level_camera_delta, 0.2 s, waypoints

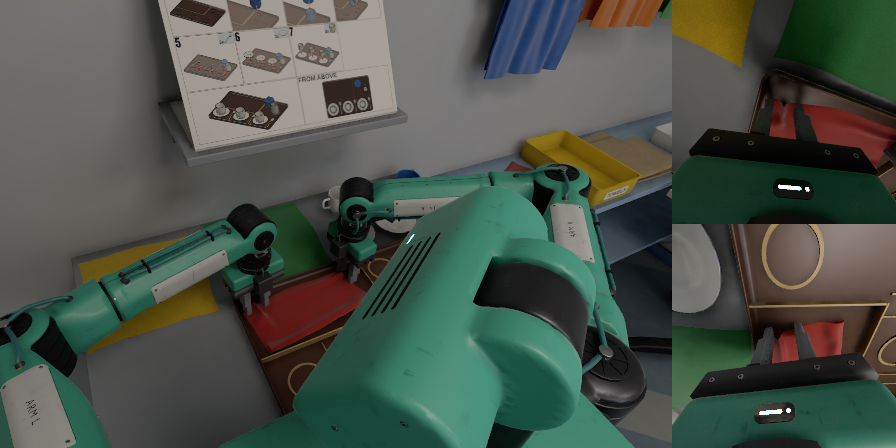R 81 752 702, -1 100 0, 61 0 -80, 30. L -111 751 599, 0 100 -1, 79 1 62, 30. Base. Camera 774, 5 65 75, 100 -8 0

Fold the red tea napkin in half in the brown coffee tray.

R483500490500500500500 L501501500500499500500 B500500500
